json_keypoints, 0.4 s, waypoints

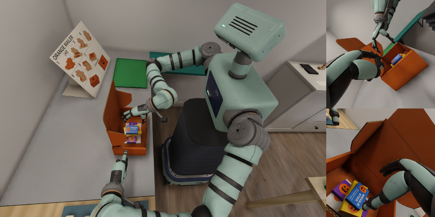R 478 64 893, 22 2 -98, 98 4 22, 75, tips 13 -5 105, 18 83 105, 3 83 105. L 513 263 884, -1 -48 -88, 0 88 -48, 0, tips 27 -66 79, 24 -92 102, 5 -33 53. Base. Camera 454 449 1486, -16 -61 -78, -99 7 14
{"right": {"points": [452.1, 61.5, 1009.9, 431.5, 61.8, 882.5, 524.4, 65.4, 903.1], "thumb": [12.6, -4.8, 104.5], "index": [17.7, 83.2, 105.4], "middle": [3.2, 82.8, 105.1]}, "left": {"points": [514.2, 320.8, 988.7, 513.5, 271.5, 878.9, 513.5, 254.0, 888.5], "thumb": [27.2, -65.7, 79.5], "index": [24.1, -92.4, 102.2], "middle": [4.6, -33.4, 53.3]}, "base": [0.0, 0.0, 0.000]}

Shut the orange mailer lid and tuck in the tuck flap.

{"right": {"points": [411.2, 64.3, 1040.1, 428.3, 66.2, 912.1, 510.9, 74.0, 958.6], "thumb": [12.7, -4.8, 104.6], "index": [17.7, 82.9, 105.4], "middle": [3.2, 82.5, 105.1]}, "left": {"points": [574.2, 296.4, 992.8, 574.5, 272.8, 874.8, 575.4, 253.6, 880.3], "thumb": [27.9, -65.4, 80.0], "index": [24.1, -92.6, 102.1], "middle": [4.6, -33.5, 53.3]}, "base": [0.0, -0.2, 0.000]}
